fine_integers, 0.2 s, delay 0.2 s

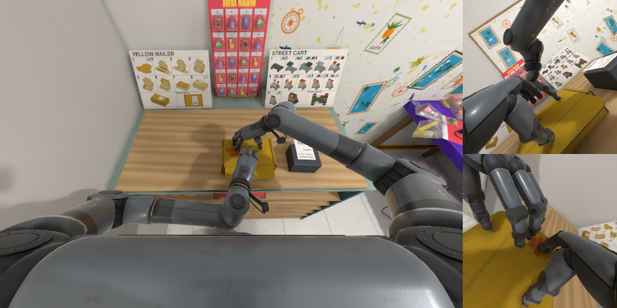R 512 -74 96, 1 0 -100, 7 100 0, 93, tips 17 -8 123, 29 101 125, 6 101 124, -18 102 121. L 412 -71 129, 59 -11 -80, -77 21 -60, 69, tips 16 -4 123, 27 -89 125, 6 -89 124, -16 -90 121. Base. Head 0 58. Camera 118 0 665, 53 0 -85, 0 -100 0
51241,-7379,9590,1132,31324,26,9278,1652,-827,12294,2851,10068,12526,560,10135,12438,-1753,10192,12113,41182,-7122,12899,-16200,20760,-6667,6872,1647,-396,12345,2744,-8921,12463,560,-8914,12431,-1641,-8958,12096,0,0,0,13,10125

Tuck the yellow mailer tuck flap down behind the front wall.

51028,-7421,8896,1031,31436,-281,9276,1656,-840,12290,2859,10139,12526,560,10044,12536,-1791,10204,12111,41351,-6990,10146,-16201,20773,-6660,6866,1658,-434,12345,2759,-8894,12459,560,-8931,12433,-1629,-8918,12094,-2,0,3,15,10124
